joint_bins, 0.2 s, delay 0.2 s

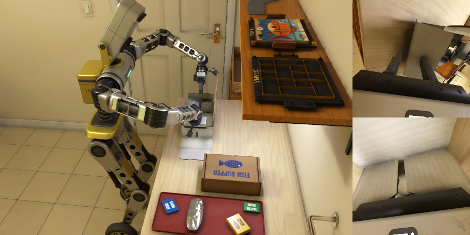R joints 93 32 -117 97 -72 39 -36, 442 -39 18, 1 49 -87, -100 2 0, 64. L joints 91 63 -108 93 -50 58 -167, 448 226 74, 0 -64 -77, 1 -77 64, 46. Torso joints 415. Base. Camera 541 -1401 1060, -12 81 -57, 99 12 -4

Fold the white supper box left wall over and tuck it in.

128 128 128 128 128 128 128 148 127 123 129 132 126 121 135 148 128 128 128 128
